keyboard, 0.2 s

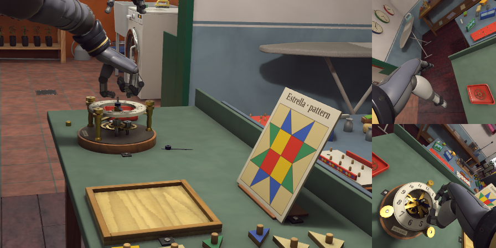R -144 311 1263, 0 100 0, 95 0 32, 14, tips 17 26 106, 17 68 108, 7 43 74, -10 40 66, -21 39 60. L -175 121 1622, 0 100 0, -83 0 -56, 96, tips 15 12 123, 21 -106 124, 4 -106 125, -13 -107 122, -28 -104 102. Base. Camera 1230, 1 28 96, 100 -5 0

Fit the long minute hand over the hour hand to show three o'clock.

R> d2 r1 q1
